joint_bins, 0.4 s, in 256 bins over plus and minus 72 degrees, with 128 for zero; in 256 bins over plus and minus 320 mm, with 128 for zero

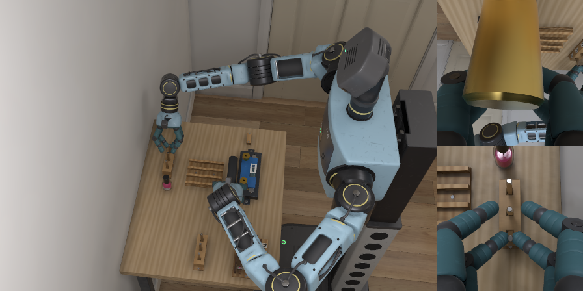R joints 54 21 -44 45 79 -78 10, 599 -151 74, 2 55 -84, 100 -5 -1, 22, tips 19 -19 131, 19 19 131, -19 9 128, -19 -9 128. L joints 87 61 -100 124 105 -51 -129, 376 78 202, -6 -59 -81, 100 -5 -3, 0, tips 18 3 128, 19 -6 128, -19 -17 131, -19 17 131. Torso joints 780. Base. Camera 357 877 1606, 4 -56 -82, -100 -7 0

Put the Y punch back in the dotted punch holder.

128 128 128 128 128 128 128 57 128 127 128 128 129 128 128 134 131 128 122 131 125 123 128 118 128 129 123 0 128 128 128 128 128 128 128 128 128 128 128 128 128 128 128 128
